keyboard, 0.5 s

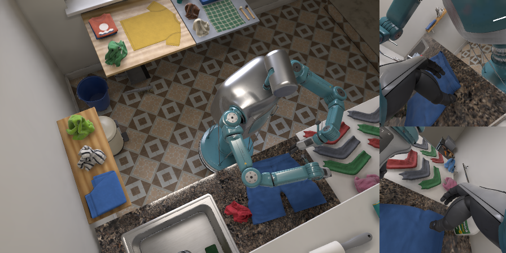R 707 1467 366, 0 100 0, 99 0 11, 62, tips 15 8 125, 21 85 126, 4 86 125. L 657 1534 538, -2 100 0, 94 2 35, 62, tips 15 -8 124, 21 -85 126, 4 -85 125. Base. Camera 2539, 3 92 40, 100 -3 0

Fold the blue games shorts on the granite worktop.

R> d5 f6 s5 q1 x1 L> a4 f3 s2 e1 l1 x1 thumb 0 -1 0
